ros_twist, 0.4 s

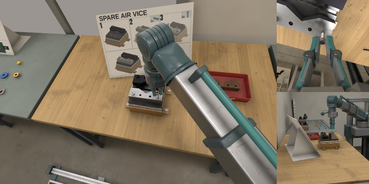R 543 -477 152, 0 0 -100, -92 -39 0, 10. Base. Camera 480 -184 638, 23 -48 -84, -96 -24 -12

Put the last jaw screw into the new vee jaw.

twist: {linear: {x: 0.000, y: 0.000, z: -0.025}, angular: {x: 0.00, y: 0.00, z: 0.00}}
gripper: {position: 0.000}
cmd_vel: {linear: {x: 0.000, y: 0.000}, angular: {z: 0.000}}
